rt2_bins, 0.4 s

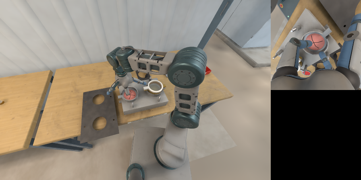R 374 276 152, 4 -10 -99, 93 37 0, 39, tips 0 -29 158, 124 0 138, 0 29 157, -124 0 138. Base. Head 7 55. Camera 11 173 686, 56 7 -82, 13 -99 0

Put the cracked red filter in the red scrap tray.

0 112 168 108 127 126 128 193 128 128 128 128 128 128 128 128 128 128 128 128 128 128 128 128 128
